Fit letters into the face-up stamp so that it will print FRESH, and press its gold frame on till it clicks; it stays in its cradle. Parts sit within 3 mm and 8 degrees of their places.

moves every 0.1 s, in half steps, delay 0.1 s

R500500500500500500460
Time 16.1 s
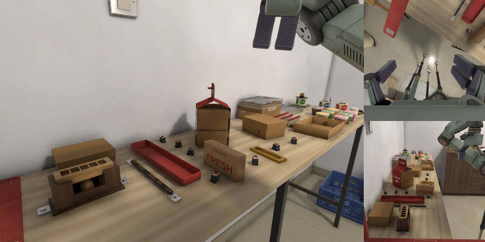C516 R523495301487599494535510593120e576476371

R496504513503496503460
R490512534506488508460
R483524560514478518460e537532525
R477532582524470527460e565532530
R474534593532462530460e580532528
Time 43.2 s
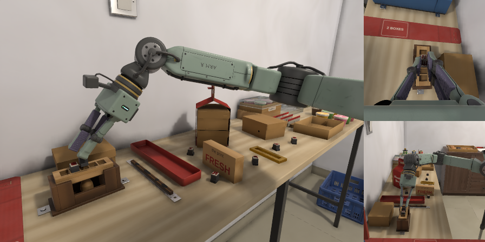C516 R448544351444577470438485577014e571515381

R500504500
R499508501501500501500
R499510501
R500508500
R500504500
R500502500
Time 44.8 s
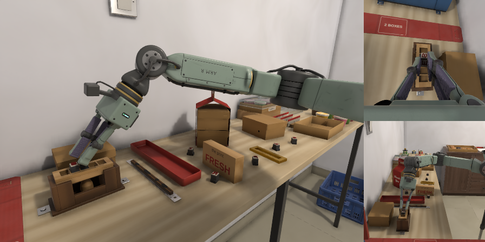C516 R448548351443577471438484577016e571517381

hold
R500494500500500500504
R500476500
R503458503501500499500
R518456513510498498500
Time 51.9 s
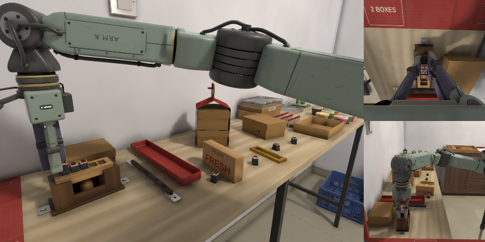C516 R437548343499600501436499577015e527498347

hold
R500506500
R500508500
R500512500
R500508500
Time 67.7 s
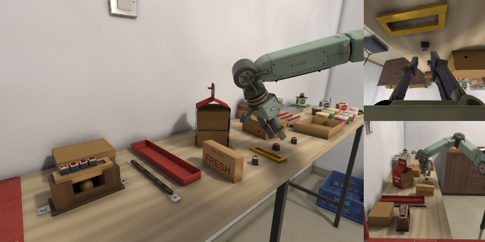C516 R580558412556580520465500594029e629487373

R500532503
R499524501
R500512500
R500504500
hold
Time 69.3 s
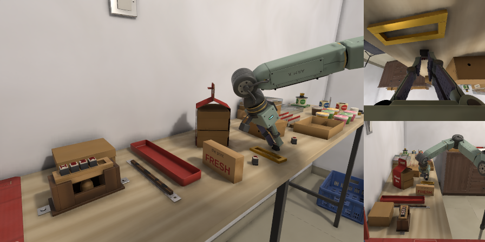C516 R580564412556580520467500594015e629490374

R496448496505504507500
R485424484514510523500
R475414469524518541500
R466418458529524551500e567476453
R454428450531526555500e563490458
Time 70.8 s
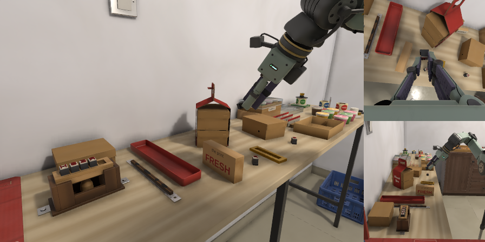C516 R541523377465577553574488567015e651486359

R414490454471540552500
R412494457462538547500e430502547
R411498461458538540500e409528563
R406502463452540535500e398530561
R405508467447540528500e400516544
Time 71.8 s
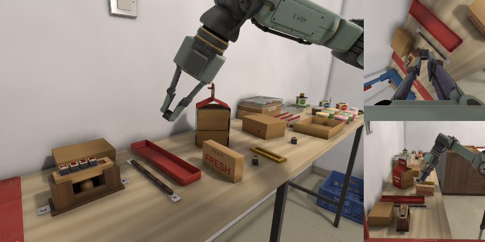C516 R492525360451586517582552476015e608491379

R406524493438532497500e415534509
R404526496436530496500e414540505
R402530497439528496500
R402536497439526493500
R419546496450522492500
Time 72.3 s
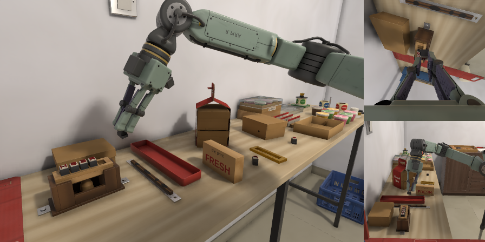C516 R466532358455586478570519431015e583501382

R439552498463516496500
R469546501482510499500
R492540500492504500500
R501522501
hold
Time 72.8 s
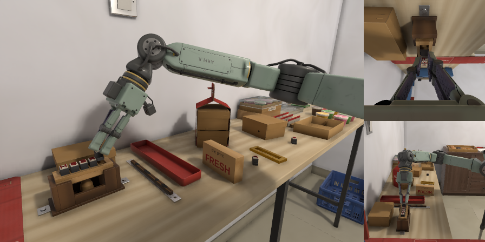C516 R455545357454580462563499422015e571514381

R501500501
hold
hold
R501504501
R504508501503500500500
R504508501
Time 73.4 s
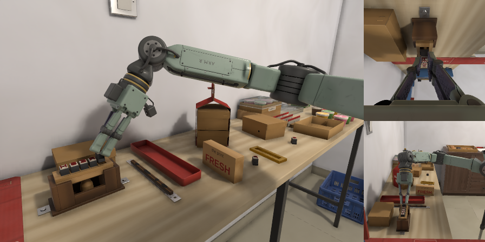C516 R455545358454581463563500422015e572514381

R500506500
hold
R499504499
R499504499
R500504500
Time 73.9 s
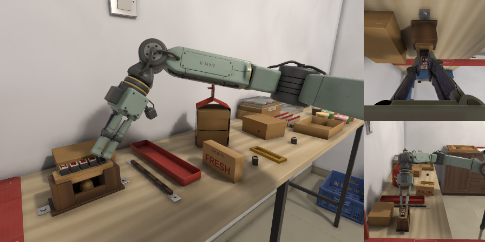C516 R455547357454581463563500422015e572515381

R500508500
R500510500
R500506500
hold
hold
R500502500500500500510
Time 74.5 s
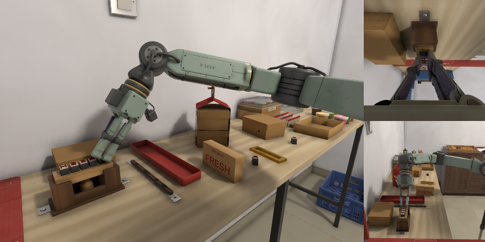C516 R455548358454581463563500422015e572516381

R500502500500500500509
hold
hold
R500492500500500500505
R500470500
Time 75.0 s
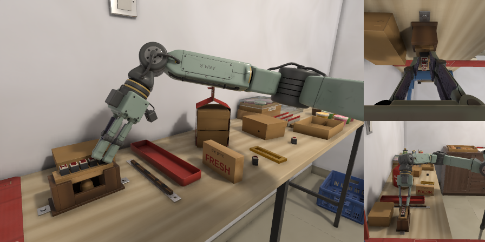C516 R455548358454581463563500422025e572515381

R509450502507500501500
R536442511523498505500
R565446521539494508523
R590458529556492510500e600442510
R603476532566490511500
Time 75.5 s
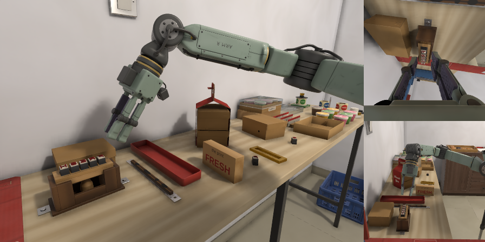C516 R468534362450585485565525428039e586502382

R605486534571488508500
R609492535572486504500
R609494535569484498500
R609498538568482491500e598486479
R616500542563478482500e597504477
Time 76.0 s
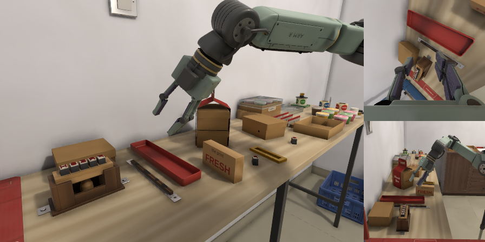C516 R499532371447577535572563470052e617490377

R621500546555476472500
R625504550545472463500
R625510550529470456500
R621518551512468451500
R617528553498468446500
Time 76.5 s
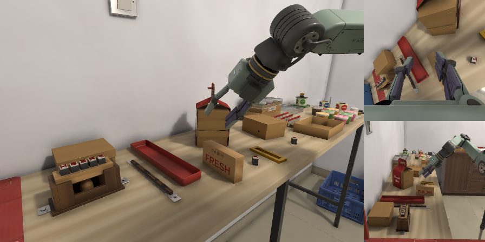C516 R533534383461578549592538513052e646489364

R616536554482466446500
R614546553469464448500
R607558552461464451500
R595564547459468459500
R572568536463474472500
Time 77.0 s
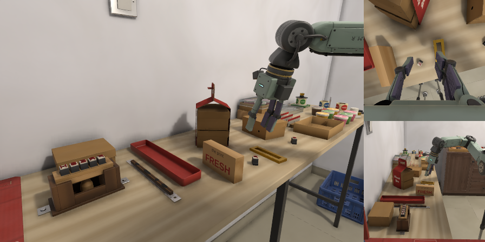C516 R563548397491598515592503540052e654494360

R551568525472480480500
R526560513482488487500
R509544505493494493500
R501522501e496516507
hold
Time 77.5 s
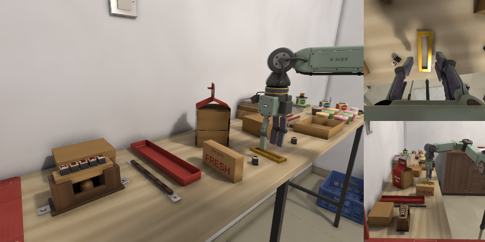C516 R570561401500600500587500550052e652499363

R499500501
hold
hold
R496516504499502499500
R495530509
R496532507
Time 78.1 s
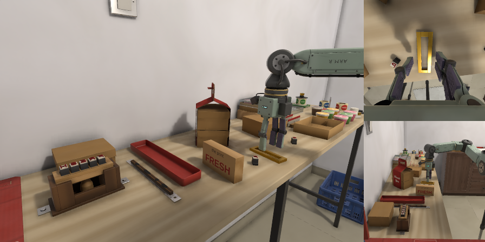C516 R569564401501600500587500549052e651502365

R499522501
R501510499
R501504499
hold
R500500500500500500460
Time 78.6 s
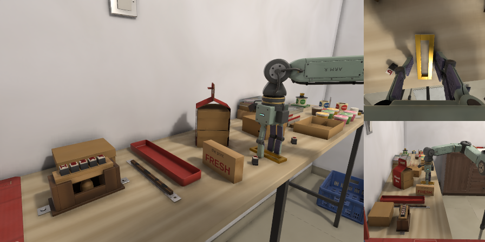C516 R569568402500600500587500549052e651504365

R500500500500500500460
R500500500500500500460
R501500501500500500460
R500500500500500500461
R500500500
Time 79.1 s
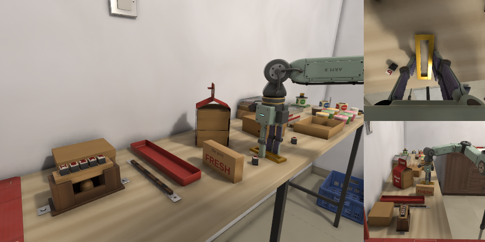C516 R569568402500600500587500549038e651504365

hold
hold
hold
hold
R500476500501500501500
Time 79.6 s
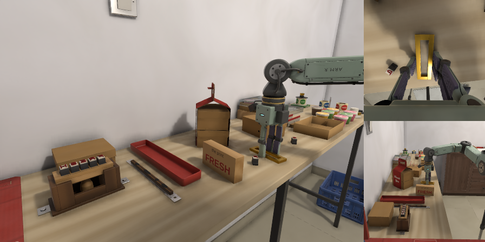C516 R569568402500600500587500549037e651504365

R496450499504496501500
R480426490516488504500
R461414478529478507500
R436416466540470512500
R417426457546466515500
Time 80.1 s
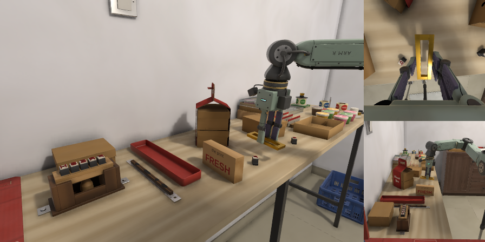C516 R565553400497599512582496556037e652496362

R407440453546462518500e487482502
R399450451543458518500
R393458448542454517500
R392466450539454514500
R389474450532452510500
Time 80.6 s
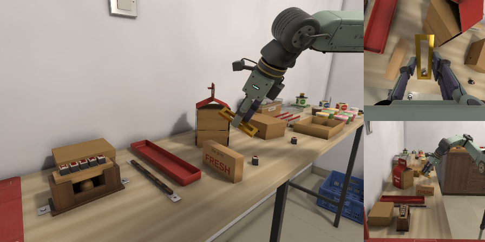C516 R536536385469582548555474579037e643488365

R383482450526450505500
R385490451517452496500e409516549
R386496453511454488500e393524551
R386502455503456481500
R383504456499456475500
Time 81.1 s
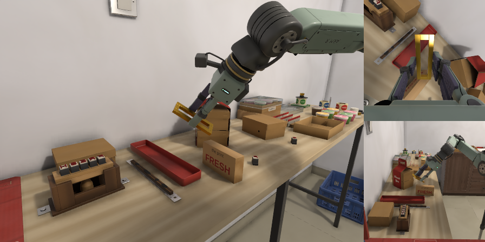C516 R504532372449575543515458590037e616489377

R385506457494456468500e359498515
R385510457491458462500e339524510
R388514460488460457500e331522492
R388516460485462454500e324508467
R395516461485468457500e333508448
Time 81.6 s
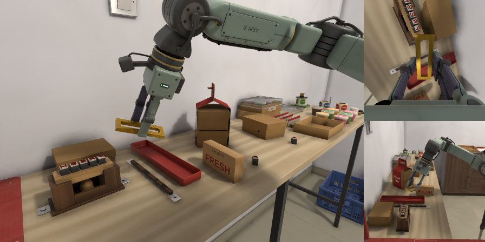C516 R475534362464591520469468590037e581491379

R402518462485472460500
R415526468489476465500
R431530475492482473500e389514423
R455534484494488483500
R478534494497492492500
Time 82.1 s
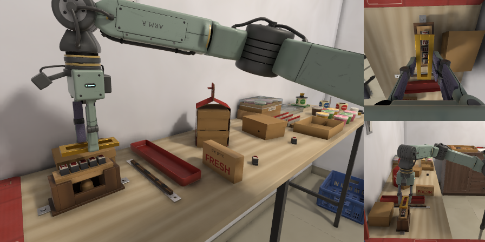C516 R448541351498600501439498579037e537496357

R494524503
hold
R500500500
hold
R500500500501500499500
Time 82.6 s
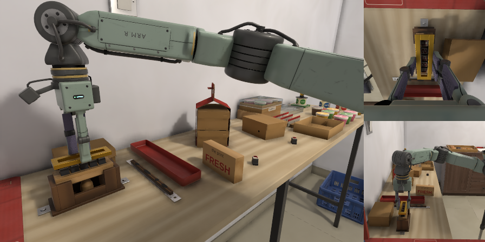C516 R447545351500600500437500578037e536497357

R500502500
R500506497501502499500
R500508497
R500508500
R500508500
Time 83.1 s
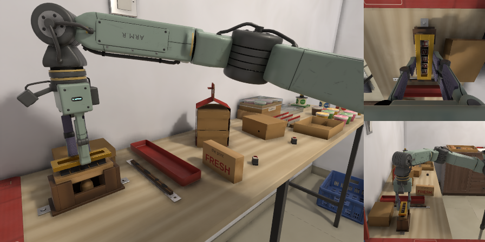C516 R447546351501600501438500578037e535498356

R500510500
R500510500
R500510500
R500508500
R500508500
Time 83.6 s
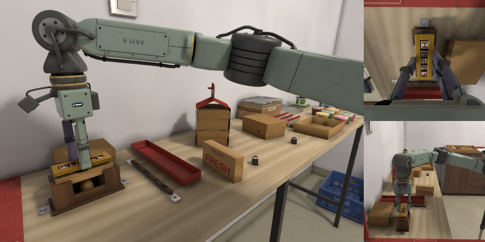C516 R447549351501600501438500578037e535499357

R500506500
hold
R500504500500500500500
hold
hold
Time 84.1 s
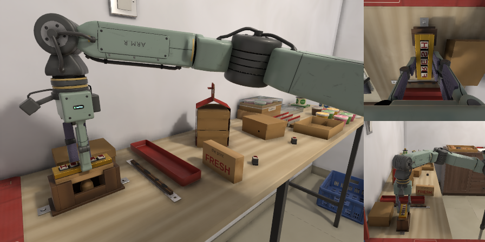C516 R447550351501600501438500578037e536499357

R500506500
R500512500
R500516500
R500522500
R500526500
R500530500
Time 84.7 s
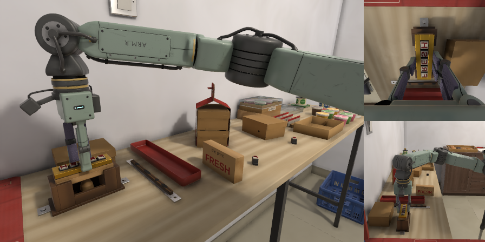C516 R447550351500600501438499578037e536499358

R499530499
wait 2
R499516499
R499504499500500497510
R499500499
hold
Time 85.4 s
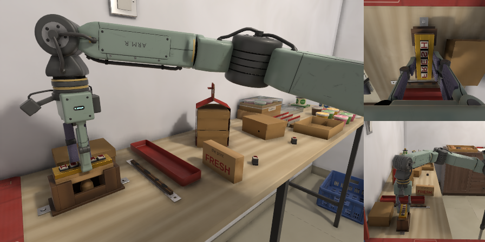C516 R447550351501600501438499578038e536499358

hold
R501496501500500500507
R501476501
R504452498502500504510
R525434490505500518500
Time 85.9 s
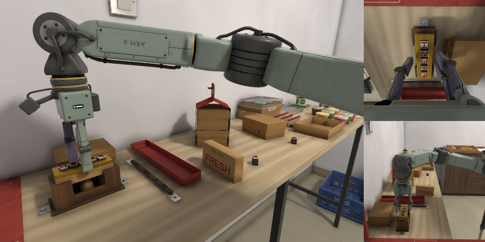C516 R447547351501600501438499578055e536497357

R552430482510500531500
R570436477513500539500
R577450473513500542500e624474562
R582458469515498543500e622500560
R584464471513498542500e612508546
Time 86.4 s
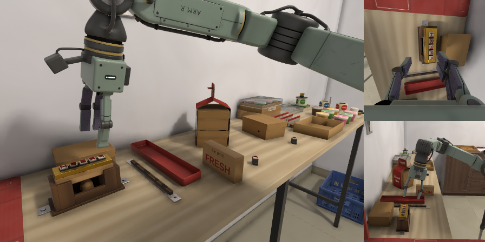C516 R463530345469594513443470576060e567488373

R579468472510500536500e602500531
R564476477507500525500
R542486484505500513500
R518496492502500504500
hold
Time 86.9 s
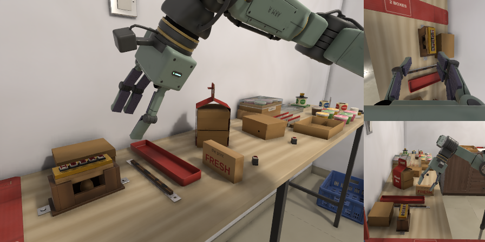C516 R479524338446582521452450572060e585487378

hold
hold
hold
R500500500
hold
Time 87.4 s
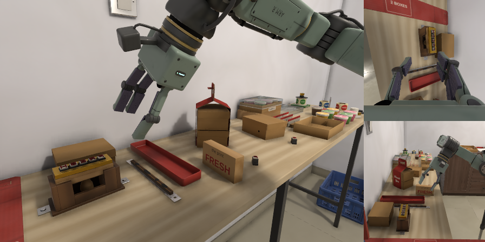C516 R479524338446582520452451573060e585487378

hold
hold
hold
hold
hold
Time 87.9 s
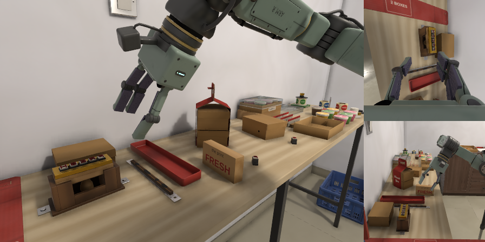C516 R479524338447582520452451573060e585487378

done
